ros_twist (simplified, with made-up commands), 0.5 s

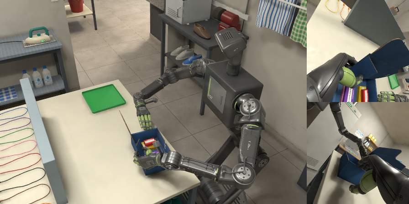R 422 -158 57, 9 69 -72, 9 71 69, 66, tips 15 6 124, 21 87 125, 4 88 125, -12 88 122, -28 90 109. L 545 80 147, -6 -96 -28, -90 -7 44, 21, tips 15 -33 122, 21 -67 124, 4 -72 124, -13 -73 121, -28 -75 109. Base. Camera 835 1027 1180, -28 -75 -60, -94 35 0

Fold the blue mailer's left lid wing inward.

right_twist: {linear: {x: 0.000, y: -0.001, z: 0.000}, angular: {x: 0.00, y: 0.00, z: 0.00}}
right_gripper: {position: 0.051}
right_thumb: {thumb_x: 0.000, thumb_y: 0.000, thumb_z: 0.000}
right_index: {index_x: 0.000, index_y: 0.000, index_z: 0.000}
right_middle: {middle_x: 0.000, middle_y: -0.003, middle_z: 0.000}
right_ring: {ring_x: 0.000, ring_y: 0.000, ring_z: 0.000}
right_little: {little_x: 0.000, little_y: 0.000, little_z: 0.000}
left_twist: {linear: {x: 0.012, y: -0.012, z: 0.001}, angular: {x: 0.00, y: 0.00, z: 0.00}}
left_gripper: {position: 0.000}
left_thumb: {thumb_x: 0.001, thumb_y: -0.019, thumb_z: -0.006}
left_index: {index_x: -0.001, index_y: 0.025, index_z: -0.007}
left_middle: {middle_x: 0.000, middle_y: 0.016, middle_z: -0.003}
left_ring: {ring_x: 0.001, ring_y: 0.010, ring_z: -0.001}
left_little: {little_x: 0.000, little_y: 0.007, little_z: 0.000}
cmd_vel: {linear: {x: 0.000, y: 0.000}, angular: {z: 0.000}}
